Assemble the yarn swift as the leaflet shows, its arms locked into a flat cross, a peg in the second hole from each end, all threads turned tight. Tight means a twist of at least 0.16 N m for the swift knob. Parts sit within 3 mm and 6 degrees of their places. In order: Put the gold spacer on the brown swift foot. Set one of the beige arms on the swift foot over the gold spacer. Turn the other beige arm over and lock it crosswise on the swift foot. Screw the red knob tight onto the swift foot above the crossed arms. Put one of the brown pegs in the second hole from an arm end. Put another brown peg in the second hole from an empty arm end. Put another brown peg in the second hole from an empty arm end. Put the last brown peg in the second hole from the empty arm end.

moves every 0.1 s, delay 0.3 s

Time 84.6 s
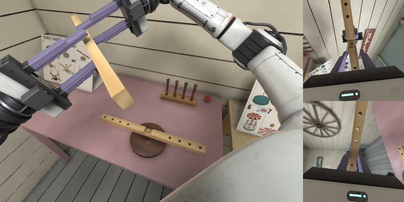C546 R456530340418535454531594517031e569535332 L469529325570467564470406483054e391579219 E470545

R514516502499503490500e511494497 L482502483496500505500
R513526499499504487500e512491497 L484496485492501509500
R513530497499504485500e510495497 L485494489489501512500
R514531498499504484500e506496498 L486495491488500513500
R514532498500505484500 L483499491488500513500
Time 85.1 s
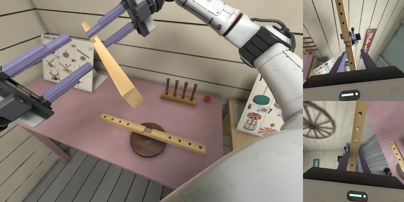C546 R462537341423546457544588515031e573532331 L461529317572476565477403489079e383570209 E470545

R514533497500506484500 L481502490488500514500
R514533497500506484500 L479503489487500514500
R515534497500506484500 L478503489487500514500
R515535498501507484500 L477504488488500514500
R516535498501508484500 L477505487488500514500
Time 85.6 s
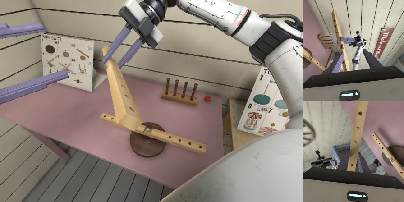C546 R470555340436568464570571508031e577530330 L451528312573511567503401513080e374543200 E470545

R516534498501508484500e502494499 L477506487487500514500
R516534498502508484500 L476506487487500514500
R515534497502509484500 L477507487487500514500
R515534497503509485500 L478508487487500514500
R516533498503509485500 L478509487488500514500
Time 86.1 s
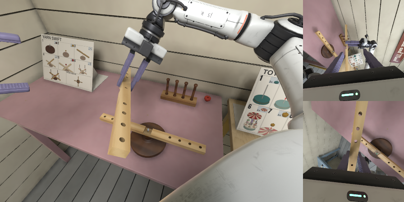C546 R479575339455586476589545497031e579529330 L438532305566545560528411536080e374532198 E470545

R517533498503510485500 L479511487488500514500
R516533498504510486500 L480512487487500513500
R516533498505509486500 L480513488487500514500
R516533497505510486500e488499503 L480515489488500514500
R515531498505510487500e487499503 L481517489488500514500
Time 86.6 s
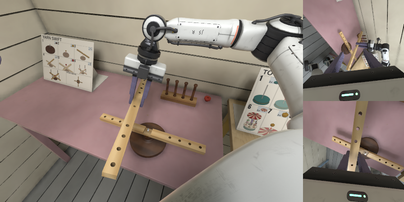C546 R488594338479597489596519481031e576529331 L425537297550574546549432555080e375524203 E470545

R512525498505508490500 L483519489487500514500
R510518499504506493500 L484521490487500514500
R505508499 L484523490487500514500
R501501499500500499500 L485524490488500514500
L485523490488500514500
